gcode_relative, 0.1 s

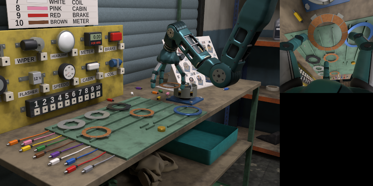R 478 -55 104, 3 11 -99, -75 66 5, 125, tips 0 -66 153, 63 37 152, -64 37 153. Base. Camera -205 1055 414, 57 -78 -26, -80 -60 1

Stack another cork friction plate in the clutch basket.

G91 G1 X0.2 Y-18.7 Z3.3 A0.0 B0.1 C-3.0 S110.0
